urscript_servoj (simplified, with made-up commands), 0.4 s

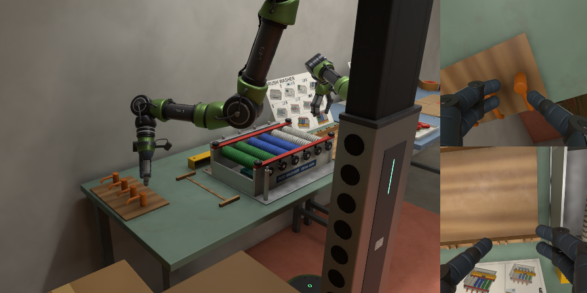R joints 21 -12 115 -37 -86 -114, 364 -398 164, 0 0 -100, 0 100 0, 53, tips 0 -35 145, 12 35 147, -12 35 147. L joints 28 10 80 -34 -107 -60, 428 475 101, 8 5 -100, -88 47 -5, 32, tips 0 25 146, 12 -24 147, -12 -24 147. Torso joints 772. Base. Camera -658 1058 719, 71 -59 -39, -64 -76 0
right: servoj([0.3642, -0.2124, 1.9998, -0.6439, -1.5052, -1.9887])
right: rq_move(148)
right: set_thumb([0.000, -0.035, 0.145])
right: set_index([0.012, 0.035, 0.147])
right: set_middle([-0.012, 0.035, 0.147])
left: servoj([0.4937, 0.1739, 1.4042, -0.5944, -1.8697, -1.0424])
left: rq_move(190)
left: set_thumb([0.000, 0.025, 0.146])
left: set_index([0.012, -0.024, 0.147])
left: set_middle([-0.012, -0.024, 0.147])
set_torso([0.772])
set_base([0.000, 0.000, 0.0000])

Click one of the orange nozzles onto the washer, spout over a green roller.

right: rq_move(147)
left: servoj([0.5354, 0.2622, 1.2537, -0.6205, -1.8499, -1.1293])
left: set_middle([-0.012, -0.025, 0.147])
